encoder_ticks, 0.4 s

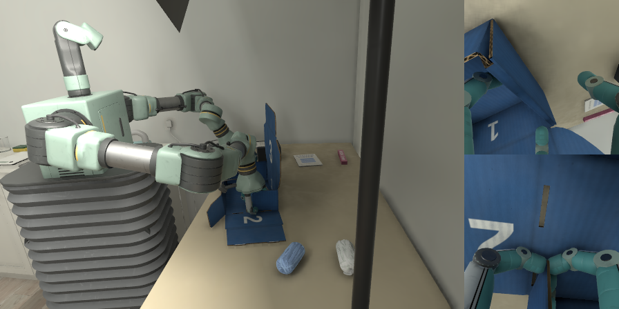R joints 79 16 -93 91 102 -99 39, 521 -29 777, 13 0 -99, 38 93 4, 3, tips 0 -2 127, 6 11 126, -7 13 126. L joints 84 49 -93 127 -159 106 143, 494 233 861, 46 11 -88, -13 99 5, 96, tips 0 56 147, 49 -28 147, -48 -27 147. Torso joints 295. Base. Camera 477 -877 1273, -2 95 -32, 100 -1 -9
2942,2232,990,3078,3210,923,2488,3,0,-2,127,6,11,126,-7,13,126,3009,2602,987,3495,236,3259,3677,96,0,56,147,49,-28,147,-48,-27,147,295,0,0,2048

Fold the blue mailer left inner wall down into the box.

2922,2234,983,3069,3189,932,2484,0,0,6,123,0,0,121,-3,2,121,2988,2602,973,3487,211,3244,3689,93,0,56,147,46,-23,147,-48,-27,147,294,0,0,2048
